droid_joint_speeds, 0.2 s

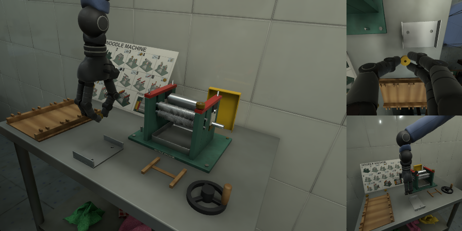R joints 81 44 -112 105 -64 -14 4, 670 -257 900, 0 0 -100, -82 57 0, 14, tips 0 -19 176, 15 17 178, -15 17 178. Torso joints 921. Camera 60 -482 1193, 91 -1 -42, 3 -100 8

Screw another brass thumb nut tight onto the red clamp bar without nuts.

[0.23, 0.17, -0.11, 0.13, -0.04, 0.15, -1.64, 1.00, 0.000, 0.000, 0.000, 0.000, 0.000, 0.000, 0.000, 0.000, 0.000, 0.000]
